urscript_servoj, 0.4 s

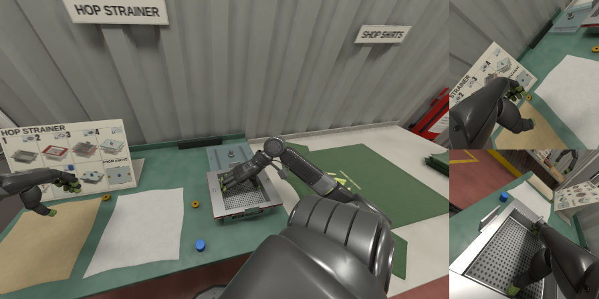R joints -24 51 34 123 89 -87 -47, 269 -364 57, -2 1 -100, 51 86 0, 96, tips 16 -19 117, 22 131 106, 4 127 111, -13 131 105, -30 124 85. L joints 75 36 -59 94 76 -75 2, 530 102 192, 0 0 -100, -65 76 0, 53, tips 15 -13 124, 21 -81 125, 4 -81 125, -12 -82 122, -27 -84 109. Torso joints 326. Base. Head -43 39. Camera 63 -61 567, 55 -53 -64, -69 -73 1
servoj([-0.4217, 0.8821, 0.5906, 2.1491, 1.5581, -1.5115, -0.8217]) # right
rq_move(0) # right
set_thumb([0.016, -0.019, 0.117]) # right
set_index([0.022, 0.131, 0.106]) # right
set_middle([0.004, 0.127, 0.111]) # right
set_ring([-0.013, 0.131, 0.105]) # right
set_little([-0.030, 0.124, 0.085]) # right
servoj([1.3044, 0.6325, -1.0251, 1.6414, 1.3255, -1.3019, 0.0360]) # left
rq_move(113) # left
set_thumb([0.015, -0.013, 0.124]) # left
set_index([0.021, -0.081, 0.125]) # left
set_middle([0.004, -0.081, 0.125]) # left
set_ring([-0.012, -0.082, 0.122]) # left
set_little([-0.027, -0.084, 0.109]) # left
set_torso([0.326])
set_base([0.000, 0.000, 0.0000])
set_head([-0.7556, 0.6790])

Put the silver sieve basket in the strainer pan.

servoj([-0.4289, 0.8688, 0.5786, 2.1379, 1.5443, -1.4987, -0.8441]) # right
set_thumb([0.025, -0.057, 0.080]) # right
set_index([0.022, 0.133, 0.104]) # right
set_middle([-0.001, 0.154, 0.088]) # right
set_ring([-0.015, 0.142, 0.095]) # right
set_little([-0.031, 0.125, 0.083]) # right
rq_move(112) # left
set_thumb([0.015, -0.012, 0.124]) # left
set_little([-0.028, -0.084, 0.109]) # left
set_base([0.000, 0.000, 0.0004])
set_head([-0.7544, 0.6790])
